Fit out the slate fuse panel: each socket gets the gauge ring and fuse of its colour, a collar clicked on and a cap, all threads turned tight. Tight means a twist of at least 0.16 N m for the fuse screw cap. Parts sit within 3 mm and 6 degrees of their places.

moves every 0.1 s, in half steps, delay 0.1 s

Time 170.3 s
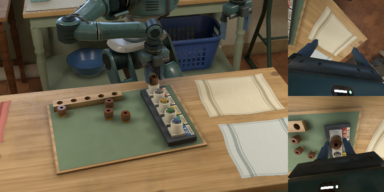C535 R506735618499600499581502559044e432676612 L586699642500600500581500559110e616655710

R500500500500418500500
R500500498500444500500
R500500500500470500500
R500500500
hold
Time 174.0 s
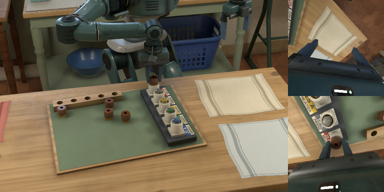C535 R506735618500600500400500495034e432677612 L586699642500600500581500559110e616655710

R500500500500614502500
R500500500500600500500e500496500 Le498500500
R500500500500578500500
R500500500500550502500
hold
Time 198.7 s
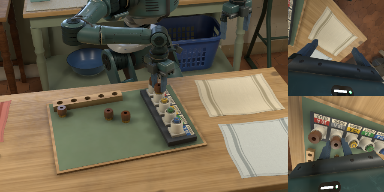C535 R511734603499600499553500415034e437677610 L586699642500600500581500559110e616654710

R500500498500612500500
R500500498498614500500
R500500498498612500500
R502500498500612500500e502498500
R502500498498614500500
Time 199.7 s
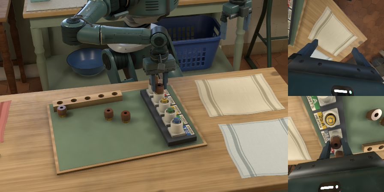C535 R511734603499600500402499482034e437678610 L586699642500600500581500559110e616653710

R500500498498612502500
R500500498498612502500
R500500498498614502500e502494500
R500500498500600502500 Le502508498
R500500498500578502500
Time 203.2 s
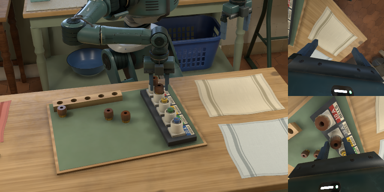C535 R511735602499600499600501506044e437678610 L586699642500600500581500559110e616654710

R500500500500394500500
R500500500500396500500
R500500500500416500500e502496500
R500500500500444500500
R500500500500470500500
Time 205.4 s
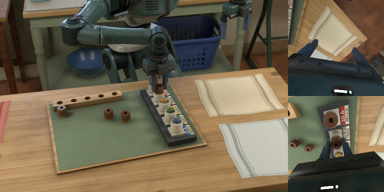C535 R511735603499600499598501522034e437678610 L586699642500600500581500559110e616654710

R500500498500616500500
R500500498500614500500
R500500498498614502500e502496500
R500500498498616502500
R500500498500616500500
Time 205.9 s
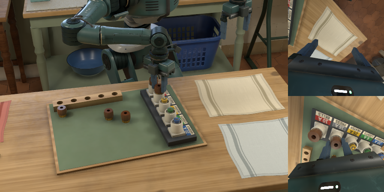C535 R511735603499600499570500429034e437678610 L586699642500600500581500559110e616653710

R500500498500614500500
R500500498500614500500e502498502
R500500498500616500500
R500500498500614500500
R500500498500614500500
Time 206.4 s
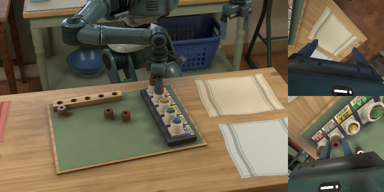C535 R511735603499600500475499403034e437678610 L586699642500600500581500559110e616654710

R500500498500614500500e502498502
R500500498500614500500
R500500498500614502500
R500500498498614502500
R500500498498614500500e502492502
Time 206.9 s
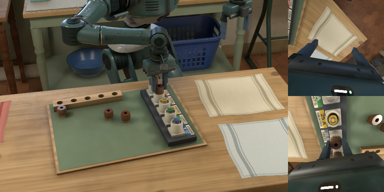C535 R511735603499600500404499472034e437678610 L586699642500600500581500559110e616654710

R500500498498614500500
R500500498498612502500
R500500498500614500500
R500500498500602500500
R500500498500578502500
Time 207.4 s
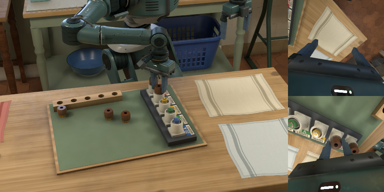C535 R511735603499600499426500567034e437678610 L586699642500600500581500559110e616654710

R500500498500550502500
R500500498500524502500
hold
hold
R500500498500490500510
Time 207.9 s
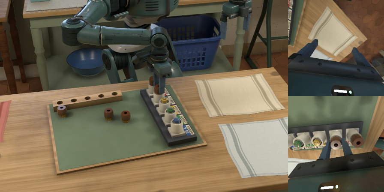C535 R511735603499600499458500591034e437678610 L586699642500600500581500559110e616654710

R500500498500476500500
R500500500500444502500e502494500
R500500502500412502500
R500500500500396500500
R500502500500394500500
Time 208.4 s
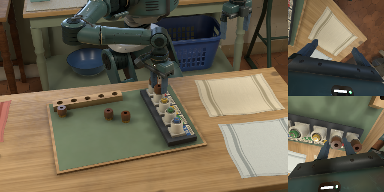C535 R511735602499600499428500569044e437678610 L586699642500600500581500559110e616653710

R500500500500394500500
R500500502500392500500e502494500 Le500500502
R500500500500394500500
R500500500500394500500
R500500500502394500500
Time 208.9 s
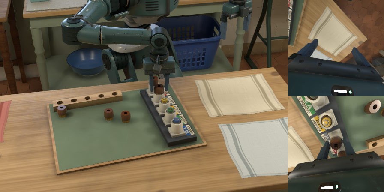C535 R511735602499600499402499480044e437677610 L586699642500600500581500559110e616654710

R500500500502394500500
R500500500500394500500
R500500500500394500500e500496502
R500500500500394500500
R500500500500394500500
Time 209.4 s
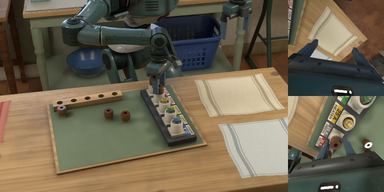C535 R511735603499600499461499408044e437678610 L586699642500600500581500559110e616653710

R500500500500394500500
R500500500500394500500
R500500500500394500500e500494500 Le500500502
R500500500502396500500 Le502508498
R500498500502394500500
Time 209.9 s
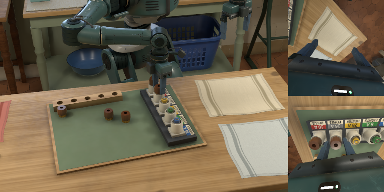C535 R511735603499600499561500421044e437677610 L586699642500600500581500559110e616654710

R500500500500392500500
R500500500500394500500
R500500500500394500500
R500500500500396500500
R500500500500396500500
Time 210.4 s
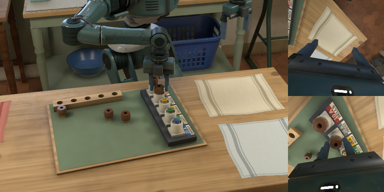C535 R511735603499600499600501505044e437678610 L586699642500600500581500559110e616654710

R500500500500394500500e502494500 Le500500502
R500500500500398502500
R500500500500418500500
R500500500502442500500
R500500500500470500500
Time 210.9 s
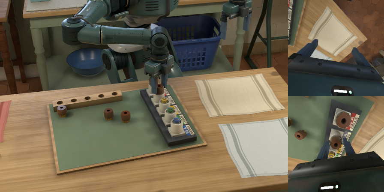C535 R511735603499600499566502575044e437677610 L586699642500600500581500559110e616654710

R500500500
hold
hold
R500500500500500500460
R500500500500500500460
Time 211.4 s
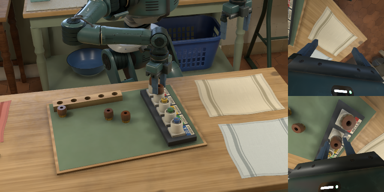C535 R511735603499600499555502584044e437678610 L586699642500600500581500559110e616654710

R500500500500500500460
hold
hold
hold
R500500498500510500500
R500500498500526500500
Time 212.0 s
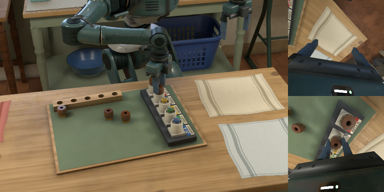C535 R511735603499600499555501583034e437678610 L586699642500600500581500559110e616654710

R500500498500554500500
R500500498500582500500
R500500498500602500500e500494502
R500500498500608500500
R500500498500608500500
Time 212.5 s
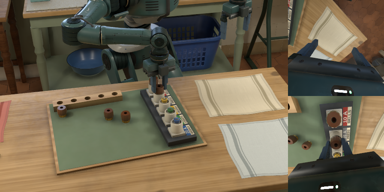C535 R511735603499600499594501533034e437678610 L586699642500600500581500559110e616654710

R500500498500610500500
R500500498500610500500
R500500498498608500500
R500500498498608500500e500498502
R500500498498610500500
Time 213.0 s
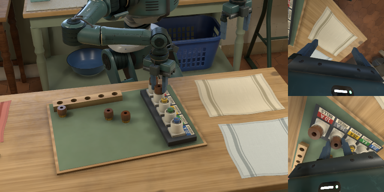C535 R511735603499600499580501440034e437678610 L586699642500600500581500559110e616654710

R500500498498608500500
R500500498498608500500
R500500498498606500500e500496498
R500500498498606500500
R500500498498608500500
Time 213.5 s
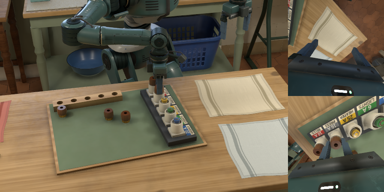C535 R511736603499600500496500400034e437678610 L586699642500600500581500559110e616654710

R500500498498608502500
R500500498498608502500e502496500 Le498500500
R500500498498608500500
R500500498498608500500
R500500498498608502500
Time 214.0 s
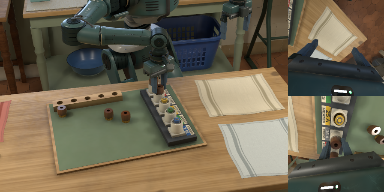C535 R511736603499600500414499448034e437678610 L586699642500600500581500559110e616654710

R500500498498600502500
R500500498498592502500e502496498
R500500498498576502500
R500500498498556502500
R500500498498542502500
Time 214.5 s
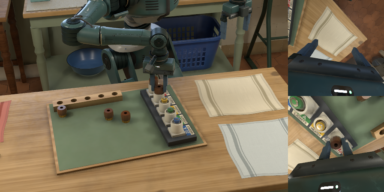C535 R511736603500600500403500526034e437678610 L586699642500600500581500559110e616654710

R500500498500536502500
R500500498500534502500
R500500498500534502500
R500500498500530502500
R500500498500522502500
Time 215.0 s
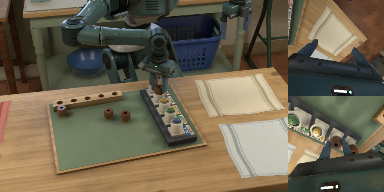C535 R511736603499600500416500555034e437678610 L586699642500600500581500559110e616654710

R500500498498516502500
R500500498498512500500
R500500500500512500500
R500500500500512500500
R500500500500512500500
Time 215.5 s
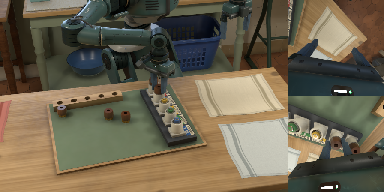C535 R511736602499600499424500565034e437679610 L586699642500600500581500559110e616654710

R502500500500514500500
R500500500500496500500
hold
R500500500500494500500
hold
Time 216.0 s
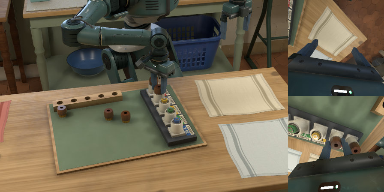C535 R511736602499600499426500567034e437679610 L586699642500600500581500559110e616654710

hold
R500500500500498500510
hold
hold
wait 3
R500476500
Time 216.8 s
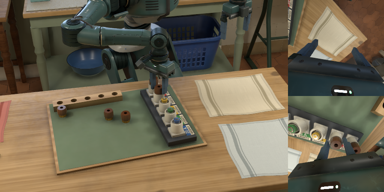C535 R511736602499600499425500566044e437679610 L586699642500600500581500559110e616654710

R496454499
R477444497500494500500
R451452496500486500500
R426476491500476500500
R408502489500466500500
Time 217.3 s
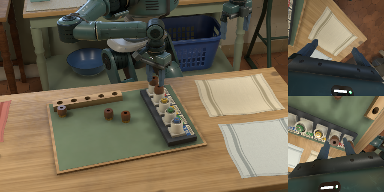C535 R506726602499600499422500563044e432676612 L586699642500600500581500559110e616654710

R394520489500456500500
R384524488500448500500
R379524487500440500500
R381522487500436500500
R379524487500434500500
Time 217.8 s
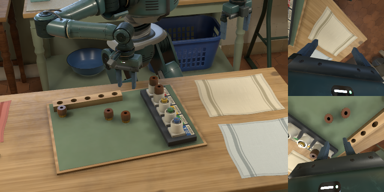C535 R478730599500600499403500526044e408678627 L586699642500600500581500559110e616654710

R379522487500434502500
R377524487500434502500e447500577
R379524487500436502500e455504576 Le500502498
R380522489500440500500
R384520488498446500500
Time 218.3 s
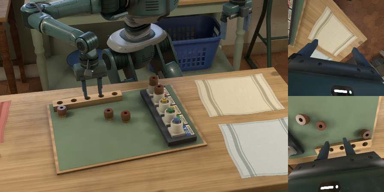C535 R446736596500600500405500468044e393678648 L586699642500600500581500559110e616654710

R396522491498458502500
R414520491500468502500
R438520492500478502500
R459520495500488502500e494504513
R480512499
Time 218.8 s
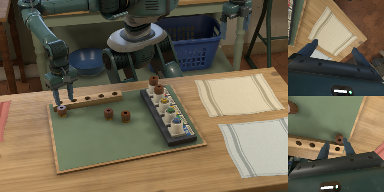C535 R422742594500600500422501437044e388677659 L586699642500600500581500559110e616654710

R494504499
hold
hold
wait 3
R502516500500502498500
R502532500
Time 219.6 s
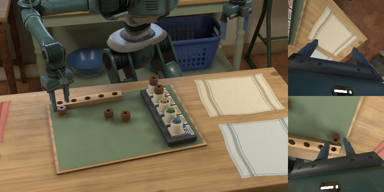C535 R419743594500600501423500436044e387678660 L586699642500600500581500559110e616654710

R500538500
R500532500498500500500
R500518502
hold
hold
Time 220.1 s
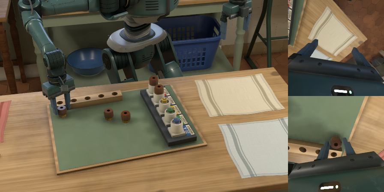C535 R420751593500600500423500437044e388677659 L586699642500600500581500559110e616654710

R500500500500500500460
R500500500500500500460
R500500500500500500462
hold
hold
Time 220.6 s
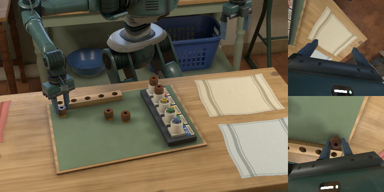C535 R420751594500600500423500437035e388677659 L586699642500600500581500559110e616654710

hold
R504478500
R512456499
R538446497500490500500
R566452496502480500500e509506473
R594466494502468500500e518508451
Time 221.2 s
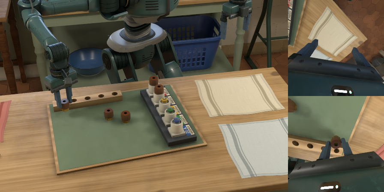C535 R425742593500600499426500433035e388677659 L586699642500600500581500559110e616654710

R608476493500460500500e527504438
R618480493500450500500e535502427
R620480493500446498500
R624480495500440498500
R622480495500438500500
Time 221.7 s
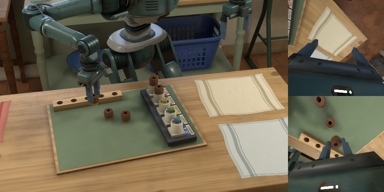C535 R454735591500600500460500408035e396678642 L586699642500600500581500559110e616654710

R620480493500436500500
R620480493500436498500
R622480493500438498500e585494425
R622480495500442500500e592488432 Le500498500
R620480493500448500500
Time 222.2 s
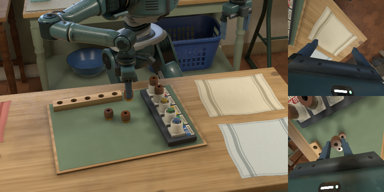C535 R486730589500600500516500401035e415678621 L586698642500600500581500559110e616654710

R614480494500452498500
R596484496500462498500
R576490497498472498500
R558498497498484498500
R542506497500492498500
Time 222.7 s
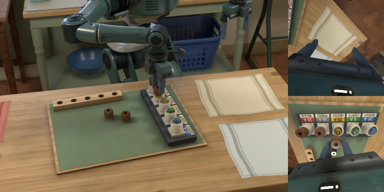C535 R511726588500600500550500413035e438676610 L586699642500600500581500559110e616654710

R522508499500496500500
hold
hold
hold
hold
hold
